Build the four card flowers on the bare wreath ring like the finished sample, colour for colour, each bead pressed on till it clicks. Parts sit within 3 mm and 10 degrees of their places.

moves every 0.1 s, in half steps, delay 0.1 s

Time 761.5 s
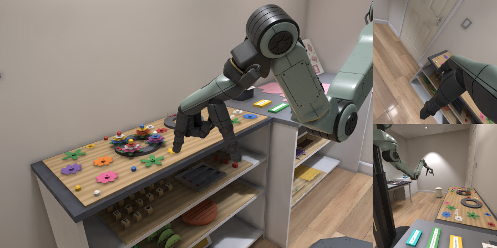C521 R509567380500600500410500543081t520487647i520621650m508553590r486548580e590566409

B500500568
B500500567
B500500567
B500500566
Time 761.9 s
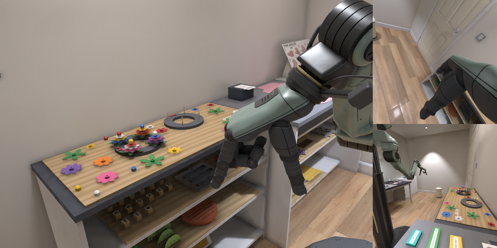C521 R531567344500600500402500521081t520487647i520621650m508553590r486548580e601566393

B500500563
B500500559
B500500556
B500500553
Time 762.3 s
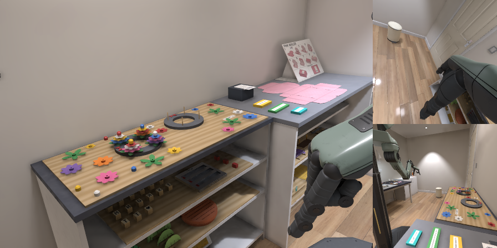C521 R555567318500600500400500501081t520487647i520621650m508553590r486548580e614566380

B500500548
B500500543
B500500538
R500498503 B500500532
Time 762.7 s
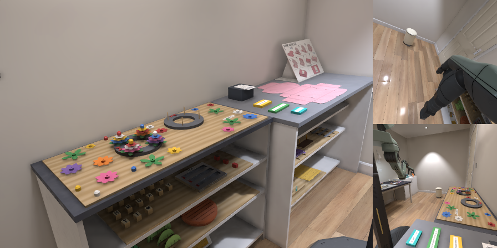C521 R577567302500600500401500486081t520487647i520621650m508553590r486548580e626566372

B500500525
R497500502 B500500519
B500500513
B500500507
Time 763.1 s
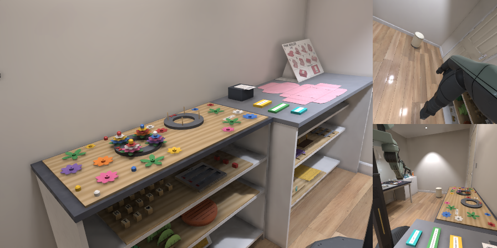C521 R589567295500600500402500478081t520487647i520621650m508553590r486548580e633566369

R498500501 B503500501
B510500495
B519500490
B528500486
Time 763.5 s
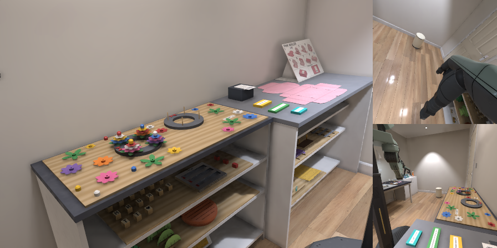C521 R589567295500600500403500477081t520487647i520621650m508553590r486548580e632566369

B537499482
B544499478
R496500501 B550499476
B555499474
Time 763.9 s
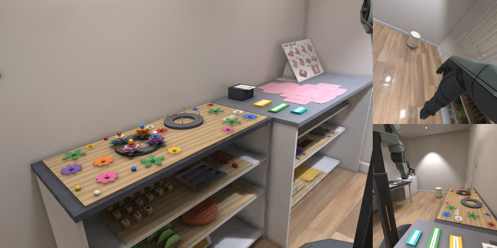C521 R565567296500600500402500483081t520487647i520621650m508553590r486548580e612566368

B558498472
B560498472
B560498473
B558499474
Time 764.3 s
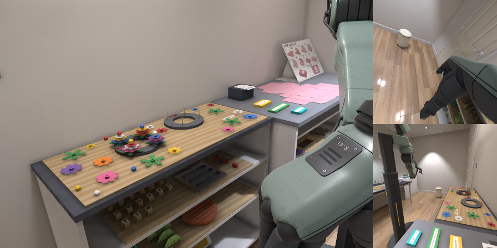C521 R532567300500600500400500490081t520487647i520621650m508553590r486548580e580566368

B554499475
B550499476
B544499478
B536499483
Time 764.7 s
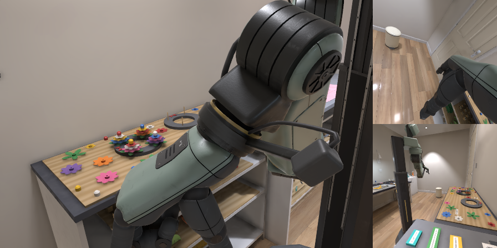C521 R491567308500600500400500499081t520487647i520621650m508553590r486548580e550566371

B528499487
B519499492
B510500496
hold
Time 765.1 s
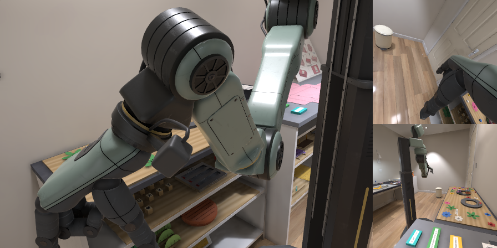C521 R473567313500600500400500503081t520487647i520621650m508553590r486548580e533566374

hold
hold
hold
hold
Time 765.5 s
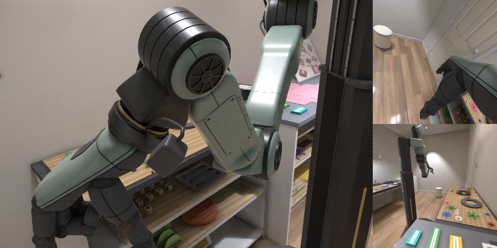C521 R472567313500600500400500503081t520487647i520621650m508553590r486548580e533566374

R500500500
hold
hold
hold
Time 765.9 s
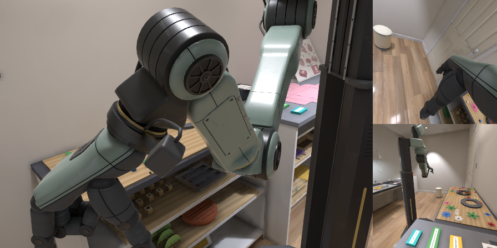C521 R472567313500600500400500503081t520487647i520621650m508553590r486548580e533566374

R497500502i500501500
R486500515500502500500t500503501i500497500
R473502531500504500500t500507501i500493500
R453504555500506500500t500510501i500491500
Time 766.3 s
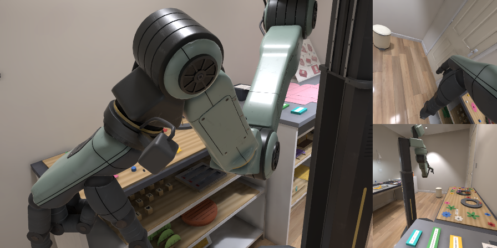C521 R469567316500600500400500504078t520489648i520618650m508553590r486548580e532567374

R438506572500510500500t500511500i500491500
R432508581500510500500t500510500i500491500
R435508585500510500500t500510500i500490498
R438508590500512500500t500510500i500489492
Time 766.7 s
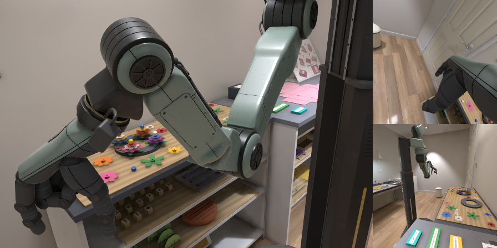C521 R458568329500600500401500510060t520501649i520607650m508553590r486548580e525570381

R441510590500512500500t500510495i501490486
R446514594500510500500t500511488i502491484
R453516596501510502500t501510484i502492489
R462518600501512502500t501507486i501491495
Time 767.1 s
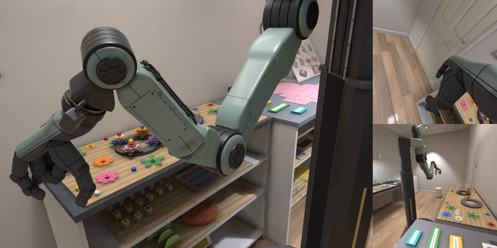C521 R443571352500600499402500519036t520517641i522591633m508553590r486548580e518574392

R469518599502512499500t502507491i501490499
R476520602502510499500t501508496i501490500
R483524605501510502500t501510499i501495500
R491526606501510502500i501495500
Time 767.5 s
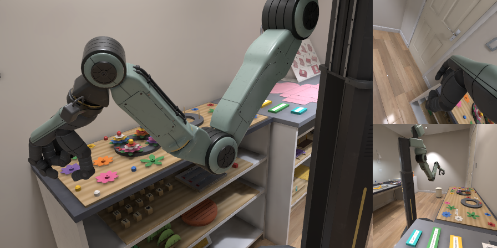C521 R437576374500600500404500527020t522527629i523579631m508553589r486548580e515580404

R500526605502510499500t500506500
R506528603502510499500t500506500
R511530602500510500500t500501498i500494498m500500499r500500498
R515530602500510500500t500498500i500500499m500499500r500500499
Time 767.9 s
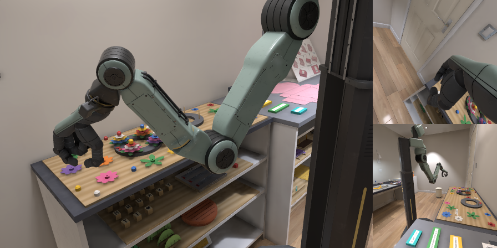C521 R437582397500600499406500534009t522536629i524575631m508553589r486548580e517587417

R520530603502508499500t499500500i500501500m500500501
R525530602503508500500t500501500i500499500m500500501
R527532601503508500500t501508497i501492497m500500497r500501498
R529532597502508499500t500502500i499501500m500500499r500500501
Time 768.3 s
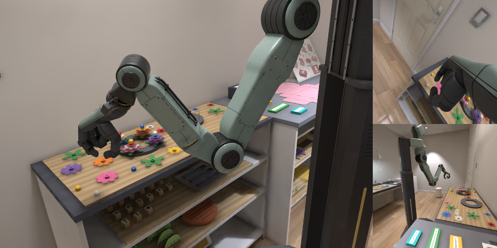C521 R441588417500600499408500540009t522535629i524574630m508552590r486548579e524595429

R531532598502508499500i499504501m500500501r500500501
R534532598502508499500i499505502
R536532597500508500500
R538532596500508500500
